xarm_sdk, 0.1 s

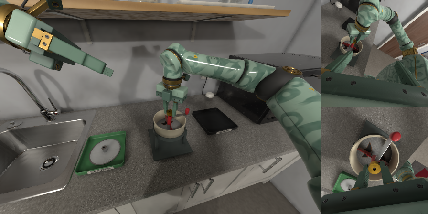R 490 -153 198, -1 1 -100, -74 -67 0, 29. L 425 41 408, -15 -84 -52, -93 -6 37, 110. Base. Head -15 35. Camera 151 -22 480, 79 -20 -58, -25 -97 0
right.set_servo_cartesian([490.5, -152.7, 197.5, 179.9, 0.6, -47.7])
right.set_gripper_position(222)
left.set_servo_cartesian([425.1, 40.6, 408.1, 144.5, -50.6, -57.2])
left.set_gripper_position(850)
base.move(0.0, 0.0, 0.0)
head.move(-14.6, 35.4)

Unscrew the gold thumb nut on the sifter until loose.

right.set_servo_cartesian([491.2, -152.5, 196.9, 180.1, 0.1, -19.7])
right.set_gripper_position(0)
left.set_servo_cartesian([425.3, 40.5, 408.1, 144.6, -50.6, -57.2])
base.move(0.0, 0.1, 0.0)
